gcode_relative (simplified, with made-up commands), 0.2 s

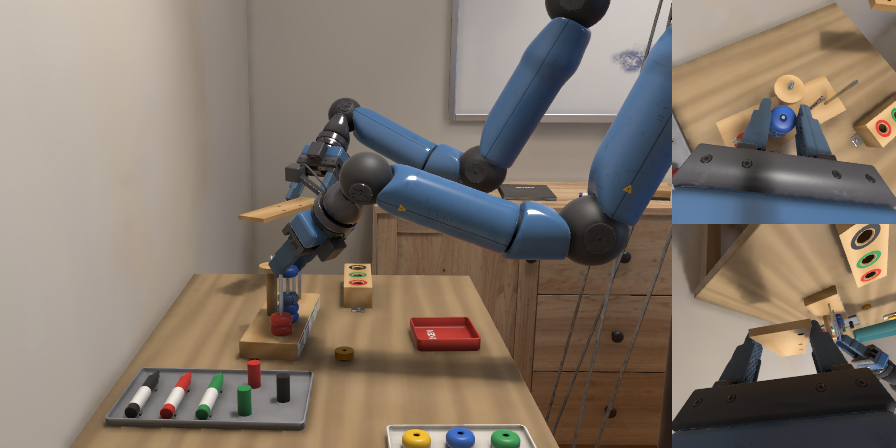R 570 -344 924, 43 55 -71, -79 62 0, 58. L 626 -3 887, 47 -54 -70, -75 -66 0, 33. Base. Camera 684 1135 1213, -11 -97 -22, -99 12 0

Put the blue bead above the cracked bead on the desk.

T1 G91 G1 X0.0 Y0.0 Z0.0 A0.0 B0.0 C0.0 S46.5
T2 G91 G1 X-1.6 Y1.0 Z22.5 A0.0 B0.0 C0.0 S24.7
